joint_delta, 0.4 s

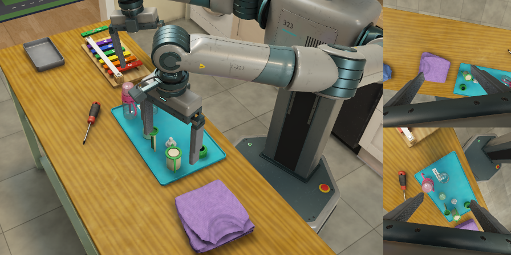R joints 86 68 -59 119 111 -106 24, 461 -352 239, -2 20 -98, -54 82 18, 128. L joints 112 0 -98 51 112 -98 51, 705 -32 302, 0 0 -100, 0 -100 0, 128. Torso joints 565. Camera 1188 387 1002, -56 -42 -71, -63 77 4

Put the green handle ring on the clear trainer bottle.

R588402429502492469514500 L499500500501500500501500
